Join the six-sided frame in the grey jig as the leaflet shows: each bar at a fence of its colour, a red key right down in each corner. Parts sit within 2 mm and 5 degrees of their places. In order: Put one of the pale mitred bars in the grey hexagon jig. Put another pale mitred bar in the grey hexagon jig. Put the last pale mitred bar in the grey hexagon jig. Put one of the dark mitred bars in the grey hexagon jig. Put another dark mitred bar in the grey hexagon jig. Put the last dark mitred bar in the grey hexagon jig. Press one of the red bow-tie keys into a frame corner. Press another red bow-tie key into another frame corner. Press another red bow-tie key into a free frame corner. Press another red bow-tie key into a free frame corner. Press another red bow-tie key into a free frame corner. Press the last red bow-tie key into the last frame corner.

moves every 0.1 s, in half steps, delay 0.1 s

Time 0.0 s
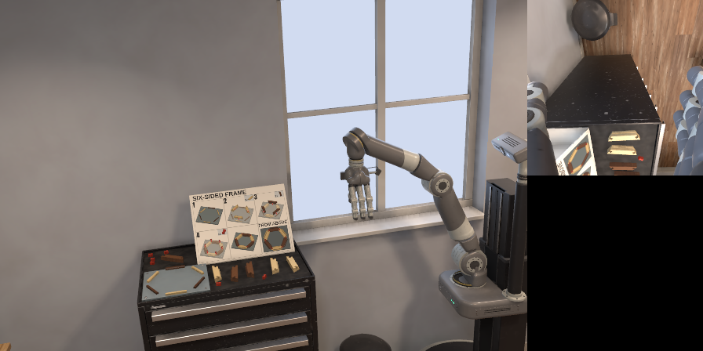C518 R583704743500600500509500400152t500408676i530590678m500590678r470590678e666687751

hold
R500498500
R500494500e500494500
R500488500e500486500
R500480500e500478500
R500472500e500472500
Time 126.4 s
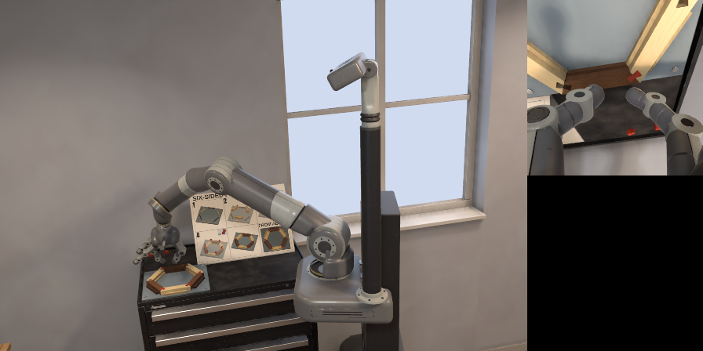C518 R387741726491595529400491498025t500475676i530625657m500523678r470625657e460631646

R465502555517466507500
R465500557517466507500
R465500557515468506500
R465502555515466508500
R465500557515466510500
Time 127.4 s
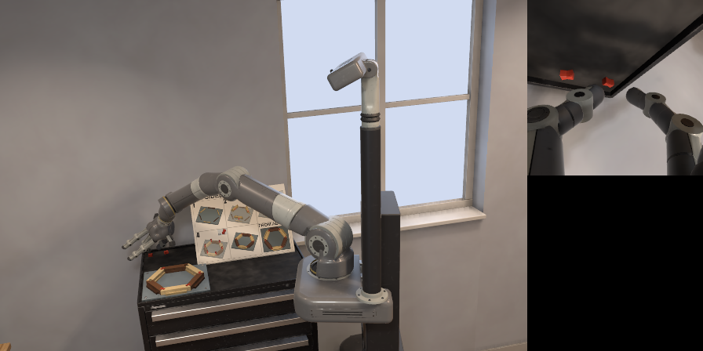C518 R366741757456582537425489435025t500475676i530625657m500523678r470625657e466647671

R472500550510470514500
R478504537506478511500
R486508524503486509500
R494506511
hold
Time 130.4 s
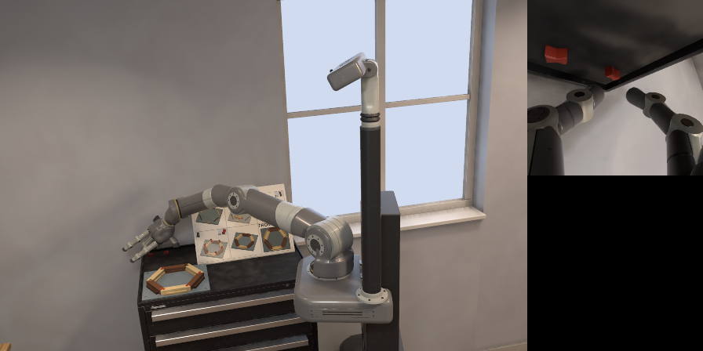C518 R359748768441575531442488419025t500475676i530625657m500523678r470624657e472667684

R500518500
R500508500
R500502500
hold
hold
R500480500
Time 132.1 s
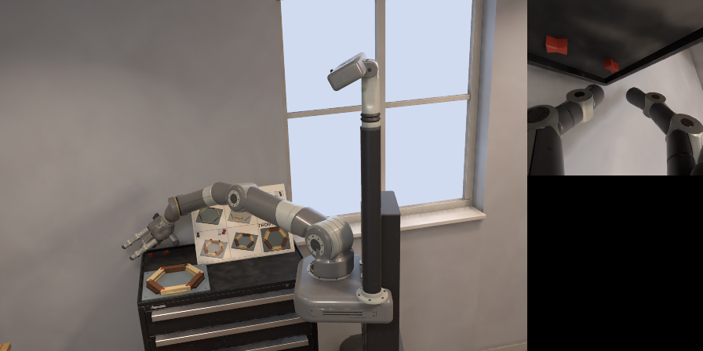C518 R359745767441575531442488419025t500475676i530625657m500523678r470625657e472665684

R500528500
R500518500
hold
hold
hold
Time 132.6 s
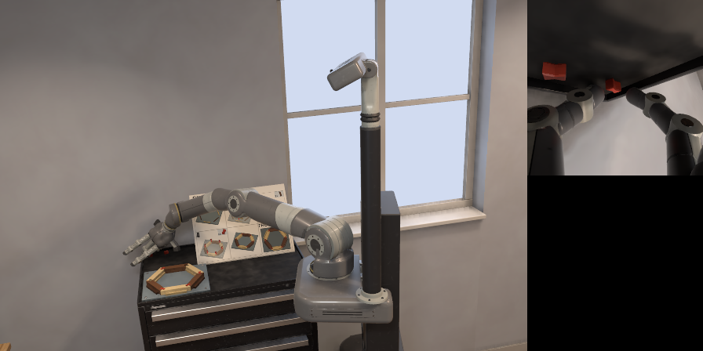C518 R359751768441575531442488420025t500475676i530625657m500523678r470625657e472670685

hold
R500482500
R500464500
R502456500
R502464498
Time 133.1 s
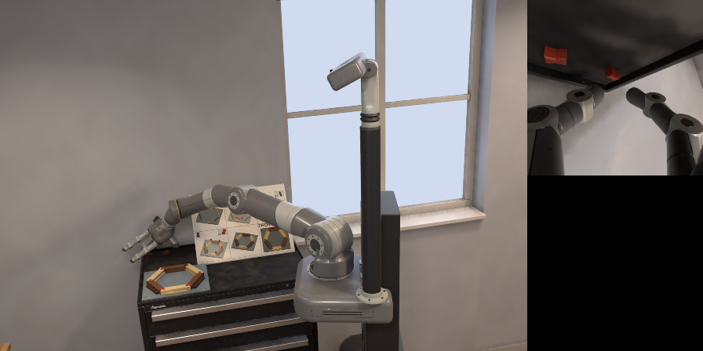C518 R359746768441574531442488420025t500475676i530625657m500523678r470625657e472667685

R500478500
hold
hold
hold
R500512498
R500524498
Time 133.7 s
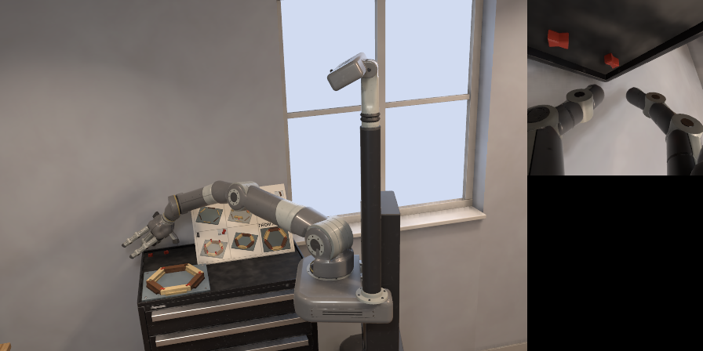C518 R359742768441575531442488420025t500475676i530625657m500523678r470625657e472664684

R500534500
R500534500
R500528500
R500516500
R500508500
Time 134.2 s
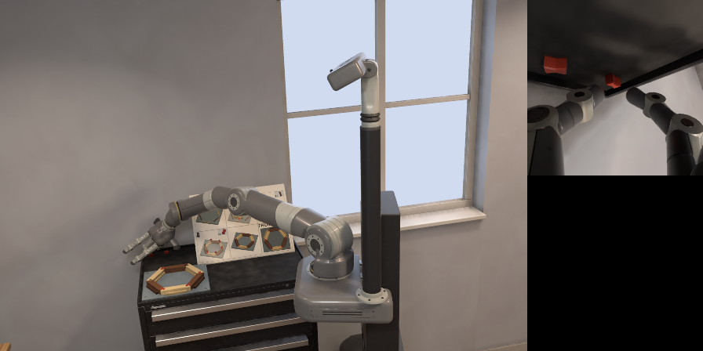C518 R359750768441575531442488420025t500475676i530625657m500523678r470625657e472669685

R500502500
hold
hold
R500480500
R500462500
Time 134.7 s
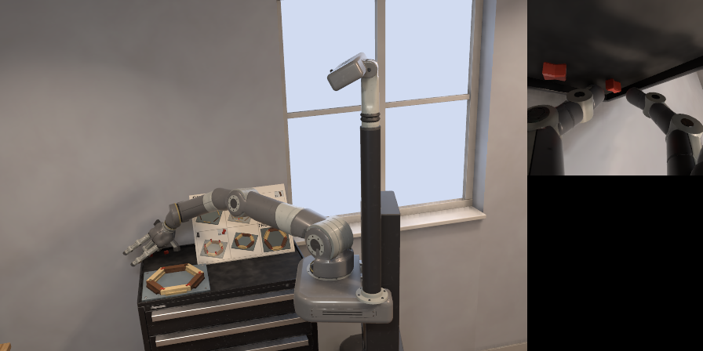C518 R359751767441575531442488420025t500475676i530625657m500523678r470624657e472670685

R500456500
R502464498
R500478500
hold
hold
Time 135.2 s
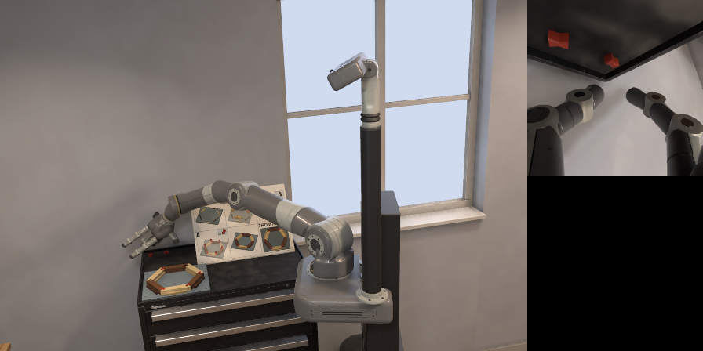C518 R359742768441575531442488420025t500475676i530625657m500523678r470625657e473663684

R498512500
R500524498
R500534498
R500536500
R500528500
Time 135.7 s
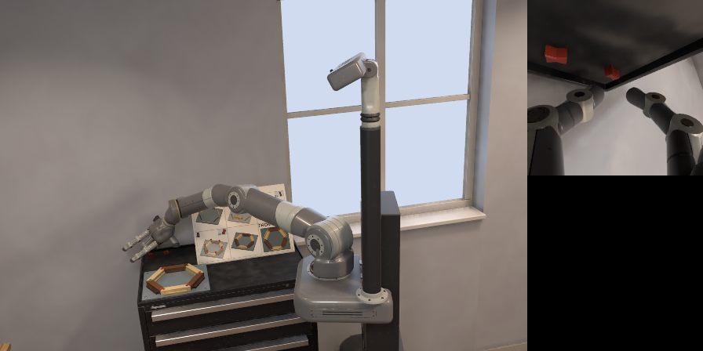C518 R359748767441575531442488420025t500475676i530625657m500523678r470625657e472667685

R500516500
R500508500
hold
hold
hold
R502480500
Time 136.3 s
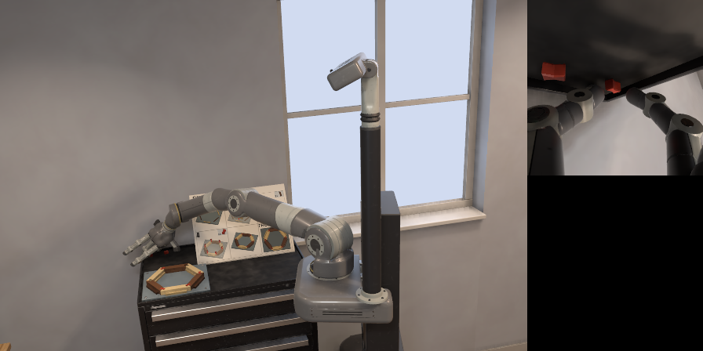C518 R359751767441575531442488420025t500475676i530625657m500523678r470625657e472670685

R502462500
R500454500
R500464498
R498480500
R500494500
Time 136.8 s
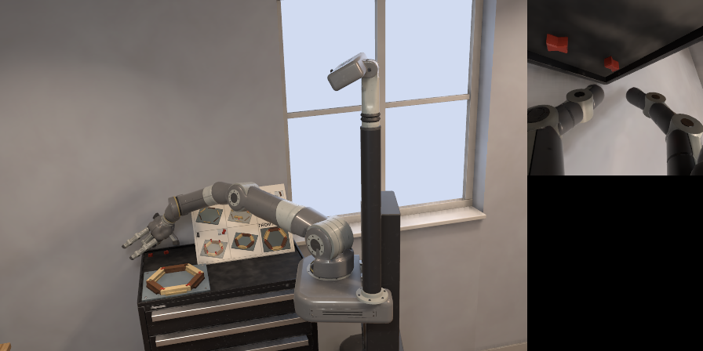C518 R359743767441574531442488419025t500475676i530625657m500523678r470625657e473664684

hold
hold
R500512500
R500526500
R500534500
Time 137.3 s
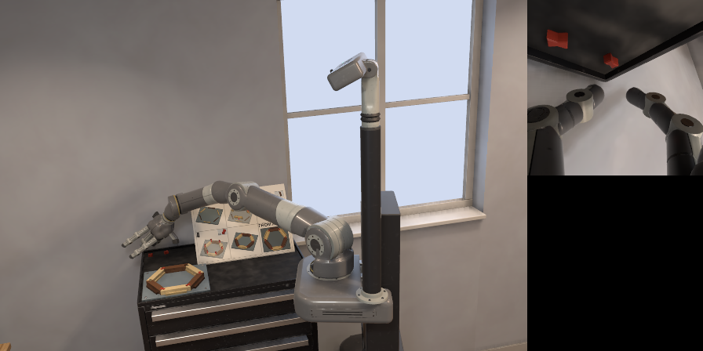C518 R359743768441575531442488420025t500475676i530625657m500523678r470625657e472664684

R500534500
R500526500
R500518498
R500508498
R500502500
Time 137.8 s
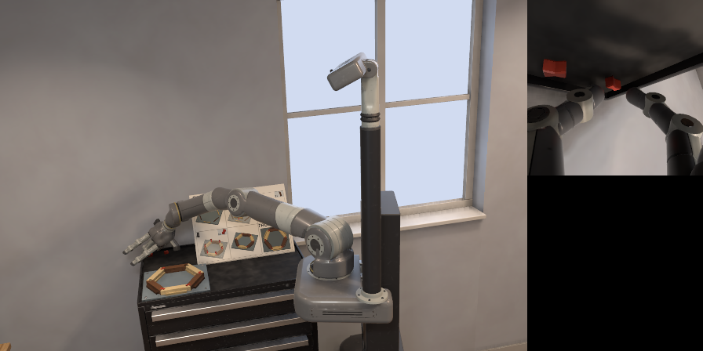C518 R359751767441575531442488420025t500475676i530625657m500523678r470625657e472670685

hold
hold
R500480500
R502462500
R502456500
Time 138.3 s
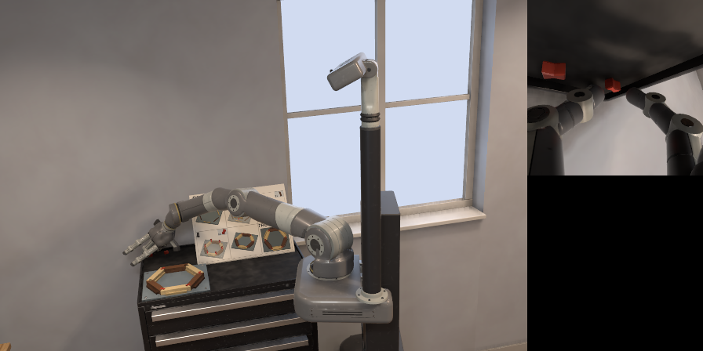C518 R359750767441575531442488420025t500475676i530625657m500523678r470624657e472669685

R500464498
R498480500
R500494500
hold
hold
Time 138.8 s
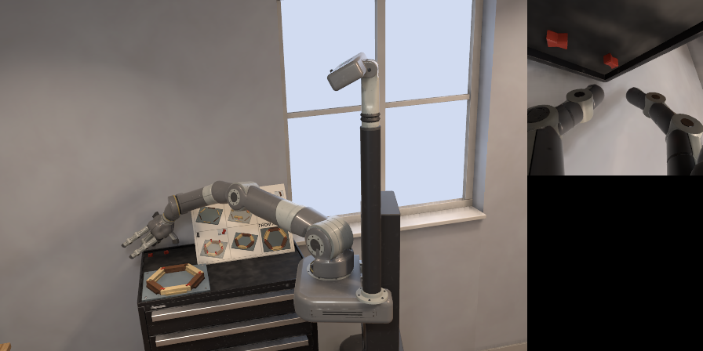C518 R359742768441575531442488420025t500475676i530625657m500523678r470625657e473664684

R500512500
R500526500
R500534500
R500534500
R500526500
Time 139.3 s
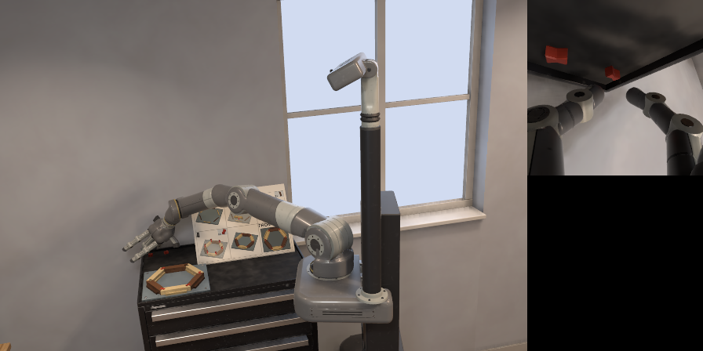C518 R359748768441575531442488420025t500475676i530625657m500523678r470625657e472667685

R500518498
R500508498
R500502500
hold
hold
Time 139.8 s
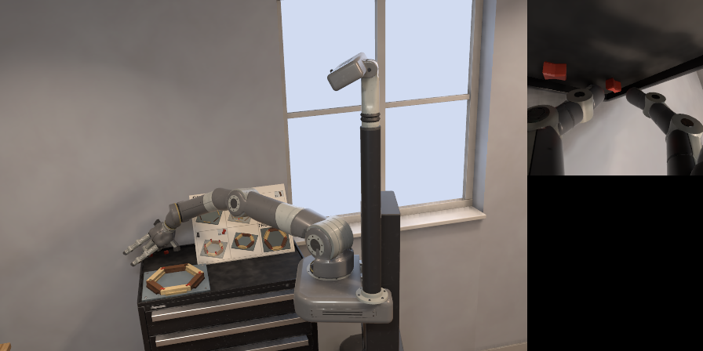C518 R359751768441575531442488420025t500475676i530625657m500523678r470625657e472670685

R500480500
R500462500
R502456500e497468493
R502464498
R498478498
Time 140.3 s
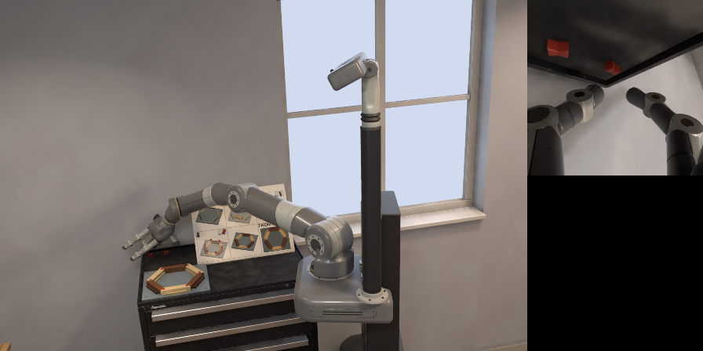C518 R359744768441574531442488419025t500475676i530625657m500523678r470625657e472665684

hold
hold
hold
R500510500
R500524500
R500534500
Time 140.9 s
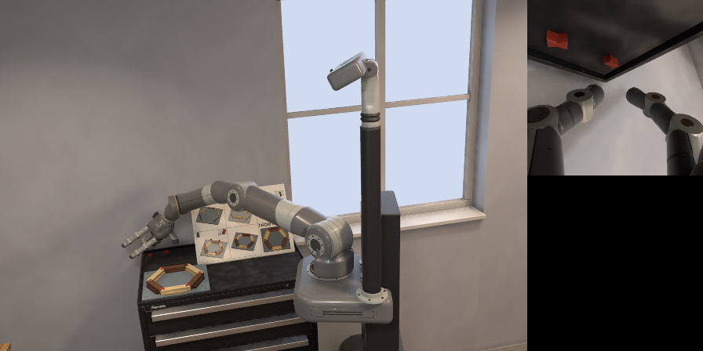C518 R359743767441575531442488420025t500475676i530625657m500523678r470625657e472664684

R500536500
R500526500
R500516500
R500508500
hold
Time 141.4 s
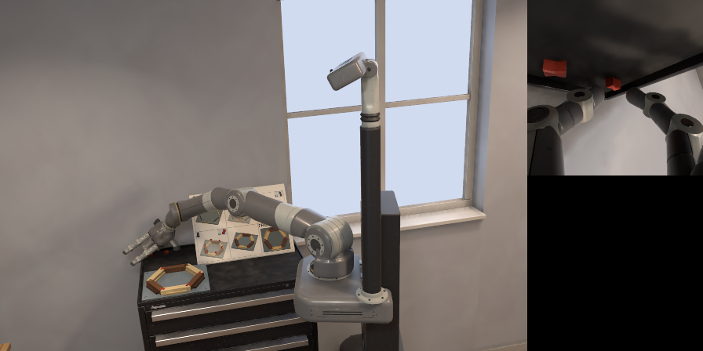C518 R359751768441575531442488420025t500475676i530625657m500523678r470625657e471670684

hold
R500480500
R500462500
R502456500
R502464498
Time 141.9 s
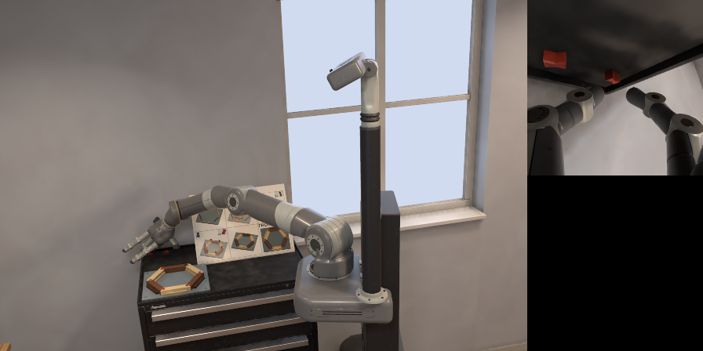C518 R359747768441574531442488419025t500475676i530625657m500523678r470625657e472667684

R500480500
R500494500
hold
hold
R500512498
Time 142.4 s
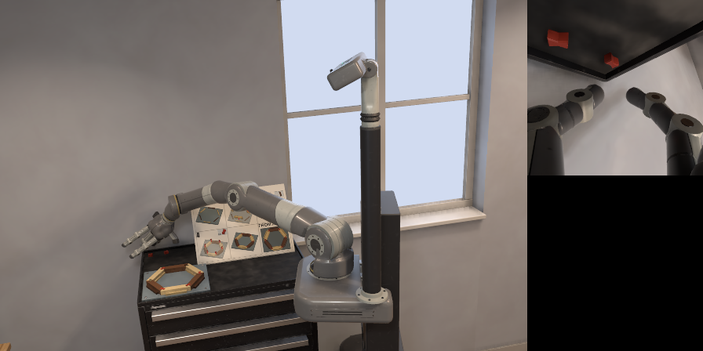C518 R359742768441575531442488420025t500475676i530625657m500523678r470625657e472663684

R500526500
R498534500
R498534500
R500526500
R502518500
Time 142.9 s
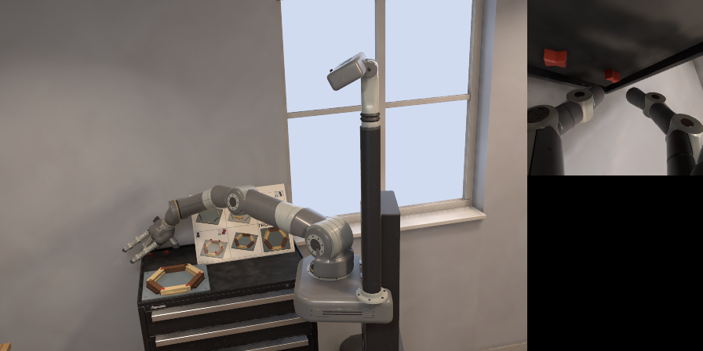C518 R359749768441575531442488420025t500475676i530625657m500523678r470625657e471668684

R500508500
R500502500
hold
hold
R500480500
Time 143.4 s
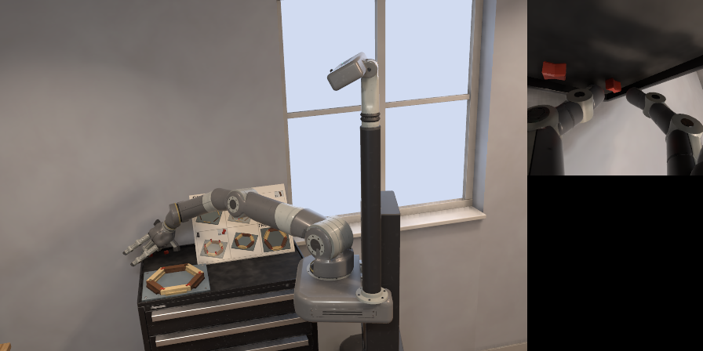C518 R359751768441575531442488420025t500475676i530625657m500523678r470625657e471670684

R500462500
R500456500
R502464498
R500478500
hold
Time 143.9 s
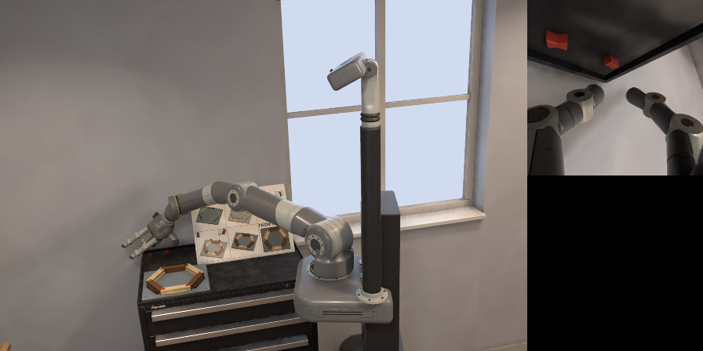C518 R359742768441574531442488420025t500475676i530625657m500523678r470625657e472664684

hold
hold
R500512498
R500524498
R500534500
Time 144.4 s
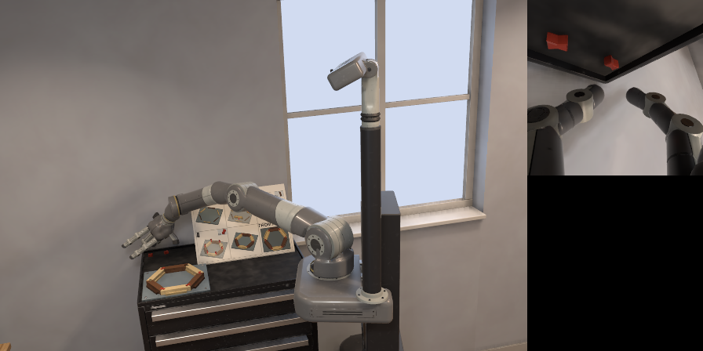C518 R359744767441575531442488420025t500475676i530625657m500523678r470625657e472664684

R500534500
R500528500
R500518500
hold
hold
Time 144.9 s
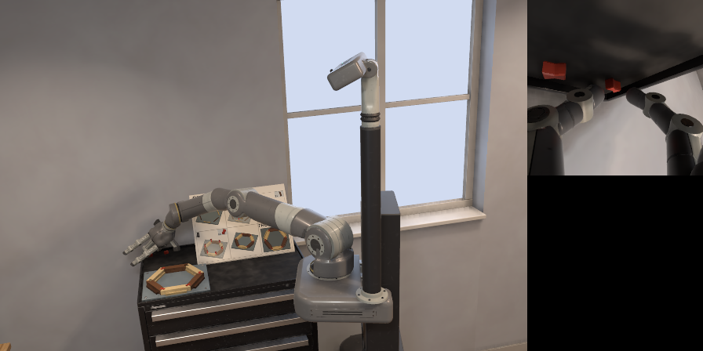C518 R359751767441575531442488420025t500475676i530625657m500523678r470625657e471670684

hold
hold
Rt500504500m500495500
Rm500494500
Rt500504500m500494500
Rt500504500m500494499
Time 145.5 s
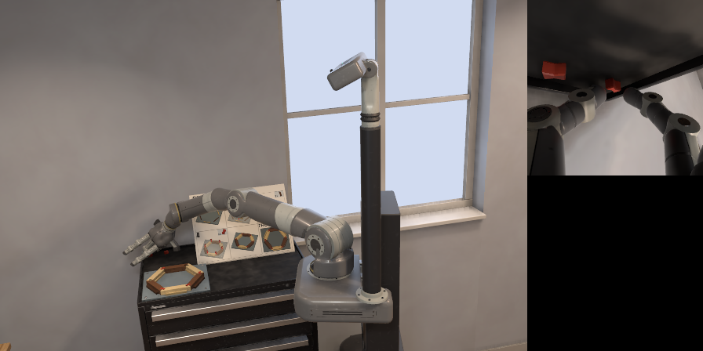C518 R359751768441575531442488420018t500478676i530625657m500519678r470625657e471670684

Rt500504500m500494499
Rt500504500m500496500
Rt500504500
Rt500501500m500498500
Rt500504498i500497502m500493497r500495504
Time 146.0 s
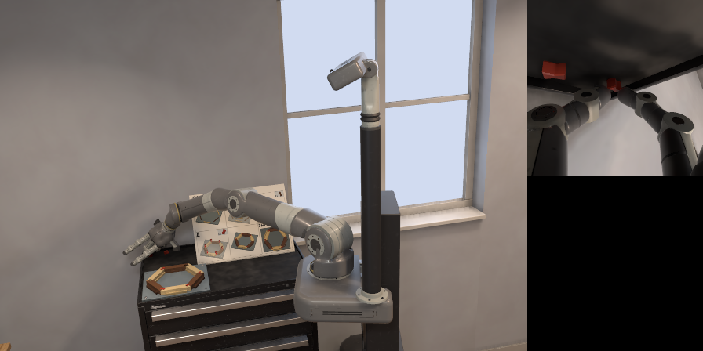C518 R359751768441575531442488420007t500483676i530625657m500513678r470625657e471670684

Rt500504499i500493506r500493506
R502500498t500502499i500493506m500496498r500492506
R507500495498504498500t500501500i500492506m500499500r500493506
R514500490495512493500t500498501i500505495m500503502r500506495
R521500481492520489500t500500501i500504497m500500501r500504497
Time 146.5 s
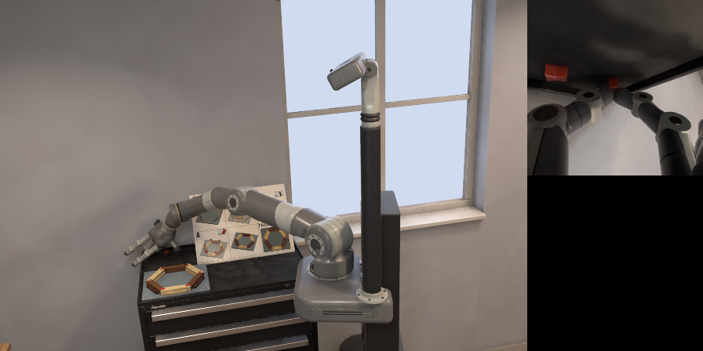C518 R360751767443576532440488421000t500486675i530616664m500508676r470616664e471668684

R528500474490526484500t500501500i500500501m500499500r500499501
R534498475488530484500t500502499i500492506r500493506
R537498473486532484500t500502499i500495504m500497499r500492506
R537498473486534484500i500497502m500498500r500495503
R537500473484534483500t500501500i500497502r500498501
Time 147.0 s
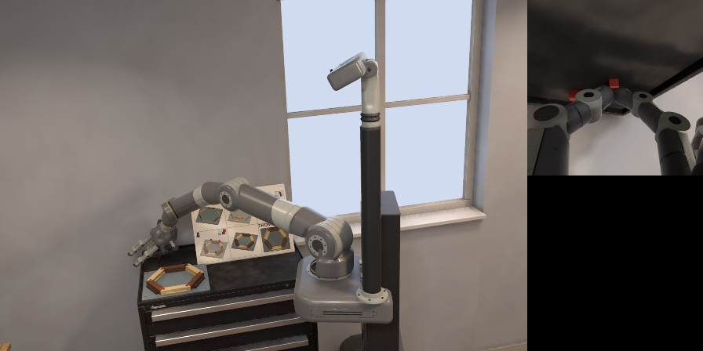C518 R370751761462586536420489441000t500486675i530615665m500508677r470613666e466658676

R536500475484532485500i500497502m500499500r500499501
R536500475482532487500t500500501i500499501m500500499r500501500
R536500475482532489500i500502499m500501500r500502499
R534502475482530489500i500503497r500503497
R536502475481530491500i500504497r500504497
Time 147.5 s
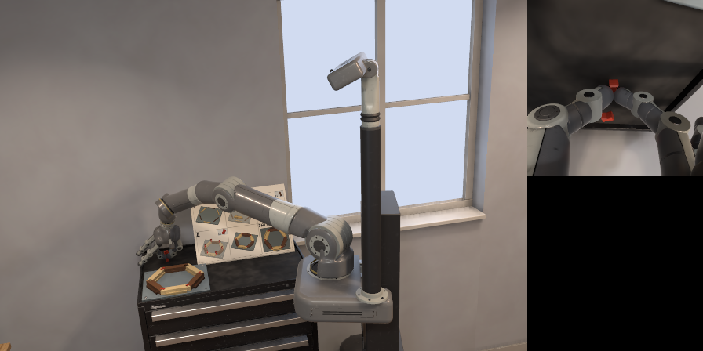C518 R380751754482594530405492469000t500486676i530614666m500509677r470614666e462656670

R536502475481532493500i500504496r500504496
R536502477481532493500i500504497r500504497
R536502477479530495500i500503498r500503497
R538502478478530497500i500503498r500503498
R538502480480530497500
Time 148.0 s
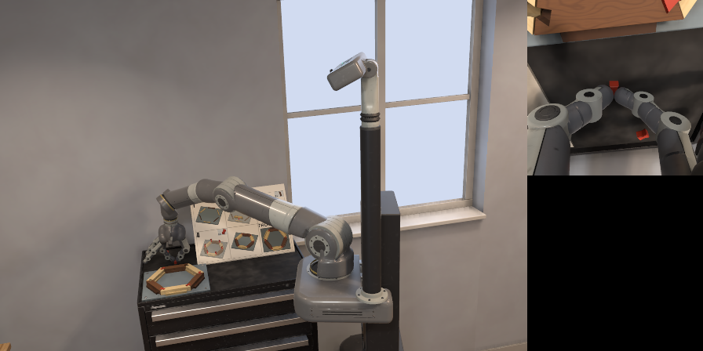C518 R390751747494599516400494500000t500485676i530620661m500509677r470619661e462656670

R535504481480528497500i500502498r500501499
R531504483482526499500m500500501r500501499
R525502486488520500500
R518502491492512501500
hold
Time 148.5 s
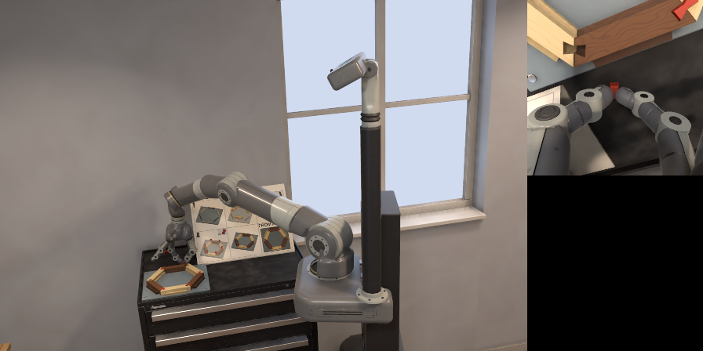C518 R398751743497600502403497523002t500485676i530619662m500510678r470621660e465653672

R502502498498502500500
R500502500
hold
Rt500499500i500503498
Rt500499500i500501499m500499500
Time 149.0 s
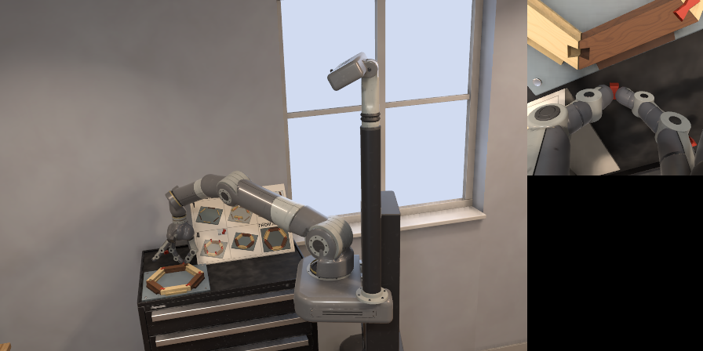C518 R399751742497600501403497525002t500485676i530620662m500511678r470621660e466652673

Ri500499500m500501500
Rt500498500i500499501m500503500
Rt500497500m500504500
Rt500495500m500505500
Ri500502499m500506500r500502499
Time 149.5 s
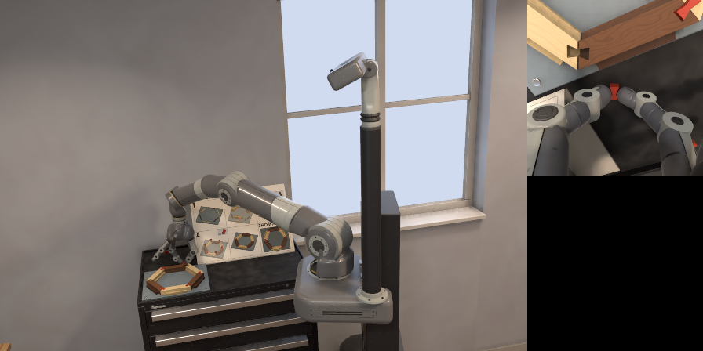C518 R399752742497600501403497525008t500483676i530620661m500513678r470621660e465652673

Ri500503497r500502498
Ri500504497r500502498
Rt500505500i500504496m500495500r500502498
hold
Rt500505500m500494500
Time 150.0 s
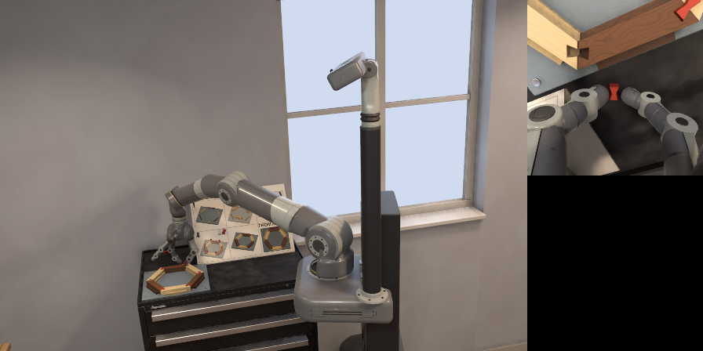C518 R399752742497600501403497525012t500481676i530623658m500516678r470624657e465652673

Rt500505500m500494500
Rt500505500m500494500
Rt500501499m500498499
Rt500503498i500498502m500494497r500498502
Rt500506497i500494505m500490495r500494505
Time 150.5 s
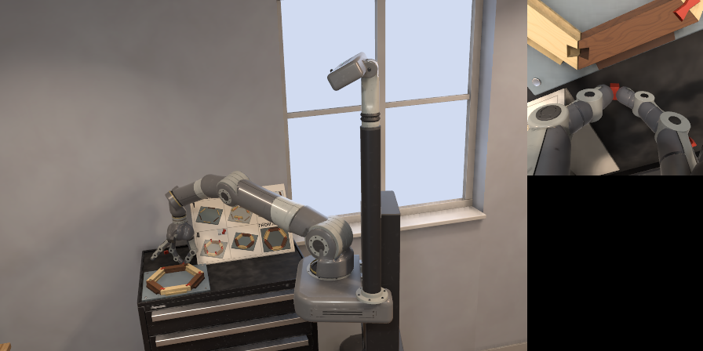C518 R399751742497600501403497525003t500485676i530625657m500511679r470625657e465652673

R500498500t500508497i500493506m500488495r500493506
R500482500i500492506r500492506
R500464500500498500500i500492506r500492506
R501452496500488500500i500492506r500492506
R501450492500478500500i500492505r500492505
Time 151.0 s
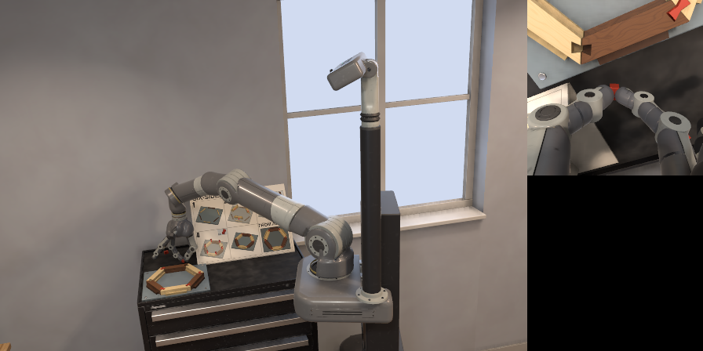C518 R399746742497600501403497523001t500486676i530614665m500510678r470614665e466650673

R502464490500472500500i500492505r500492505
R502480488498466500500i500492505r500492505
R502490488498464500500i500492505r500492505
R502492488500464500500i500492504r500492504
R504494488500464498500i500493503r500493503
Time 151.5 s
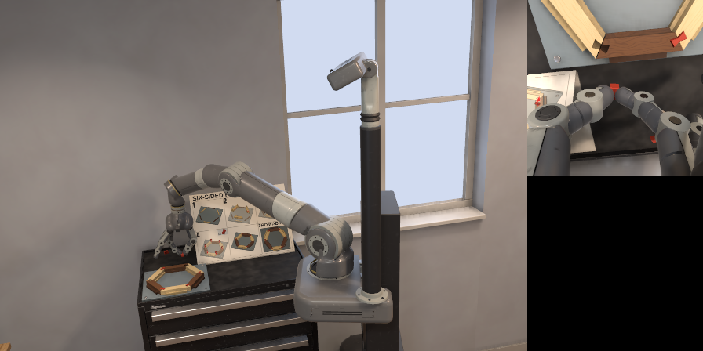C518 R399739739497600499400497493001t500486676i530602673m500510678r470602673e468644672

R502494488500466498500i500495502r500495502
R502496488500466500500i500496502r500496502
R502498488500464500500
R504498488500464500500
R502498488500466500500
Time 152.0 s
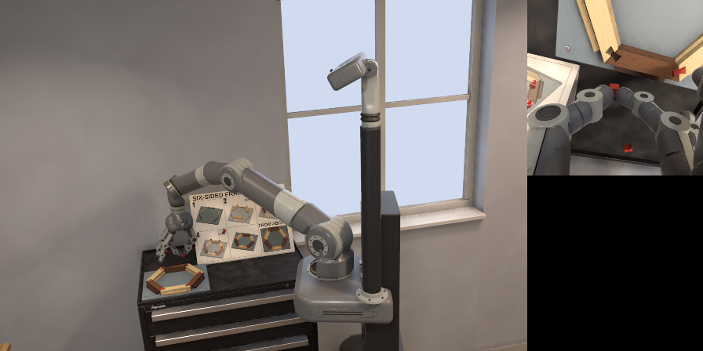C518 R400738736497600499409497459001t500486676i530595676m500510678r470595676e470640671

R504500488500466500500
R502500488500464500500
R502500488500464500500
R502500488500464500500
R502500488500466500500
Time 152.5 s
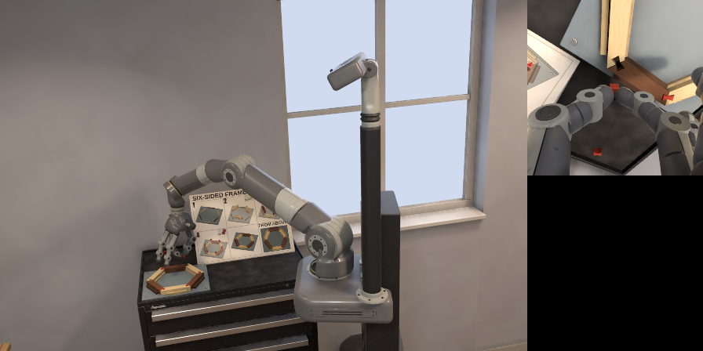C518 R401738733498600498428497431001t500486676i530594676m500510678r470594677e471637671

R502500488498466500500
R502500488498466500500
R502502490500468500500
R502504490500470500500
R502506490500474500500e499496494
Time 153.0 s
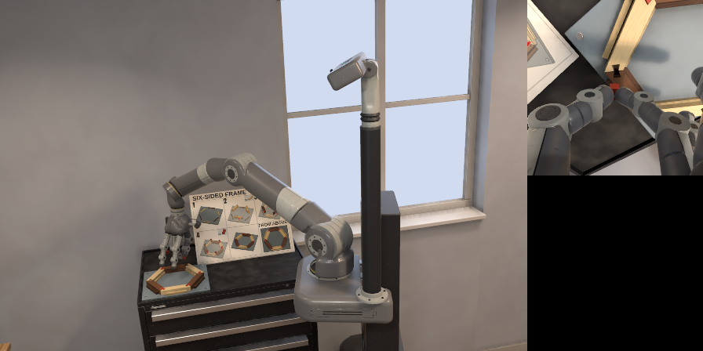C518 R401738730499600497454497411001t500486676i530594676m500510678r470594677e473635672

R501512492500482500500
R501514494500488500500
hold
R502502502
R500500500
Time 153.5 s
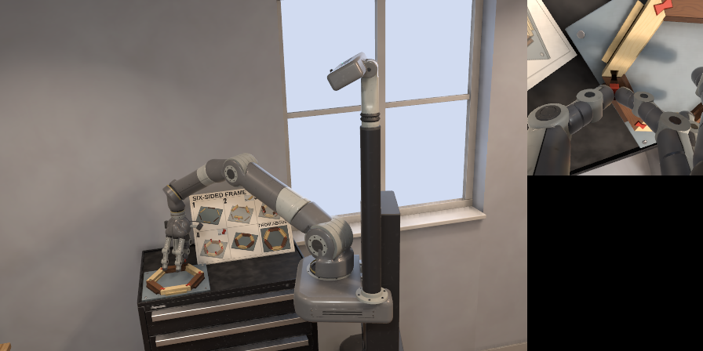C518 R402741728499600497466497406001t500486676i530594677m500510678r470594677e473635671

hold
R500502498
R509506497
R515510494
R513510494502500502500
R509510495
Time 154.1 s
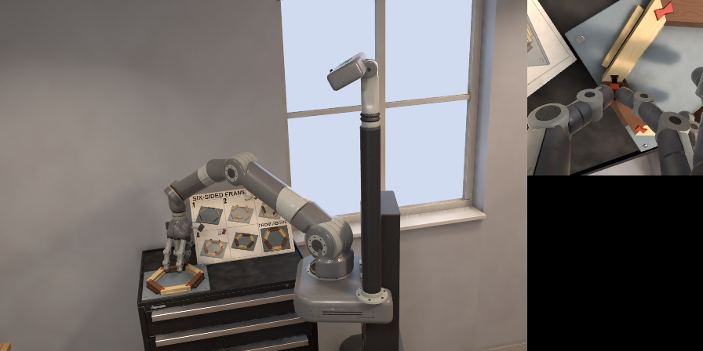C518 R403742728499600497466497406001t500486676i530594677m500510678r470594677e473634671

R505510497500500500500
R500508500
hold
R500502498t500506498i500501500m500491496r500501500
Rt500504498i500505498m500493497r500505497
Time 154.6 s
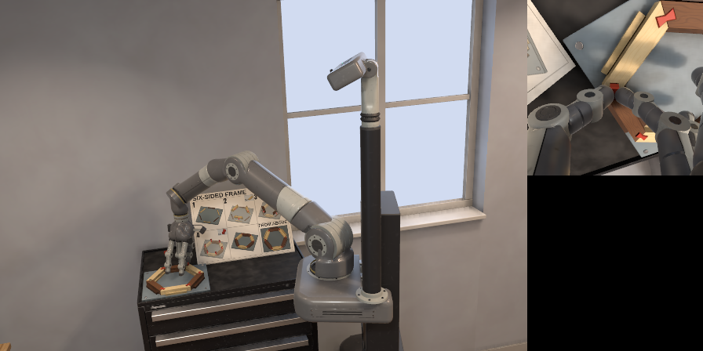C518 R404744727498600497466497406001t500486676i530594677m500510678r470594677e474633671

Ri500508496r500508496
R500502500i500509495r500509495
Rt500504499i500505497m500495498r500505497
Rt500501500i500498501m500498500r500498501
R500504500t500499500i500494503m500501500r500494503
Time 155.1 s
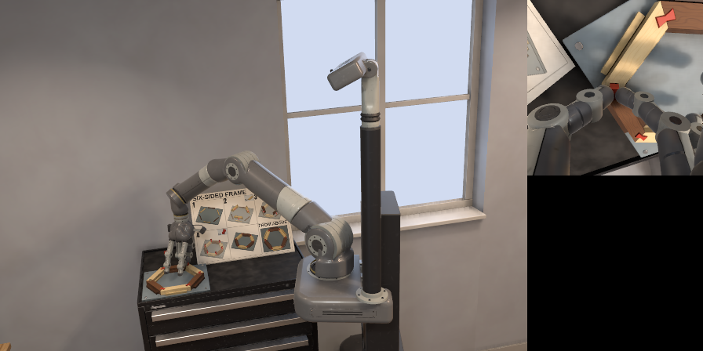C518 R404744727498600498466497406001t500486675i530603672m500511678r470603672e474633671

R500502500t500498500m500502500
R500498500t500496500m500503499
R502488502t500494500i500499501m500504499
R503478509t500494501i500512493m500506500r500512493
R507484519t500496500i500519489r500520488
